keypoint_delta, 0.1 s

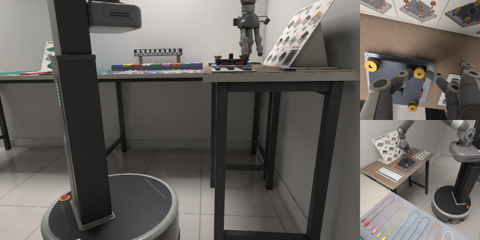R 311 -8 1167, 0 100 0, 2 0 -100, 27, tips 0 -28 175, 30 103 174, 0 22 178, -30 95 176. Base. Camera 909, -1 26 97, 100 2 0

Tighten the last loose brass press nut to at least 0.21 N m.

R496485502500500508501500491t500495500i500504498m500506500r500504498 B500500500
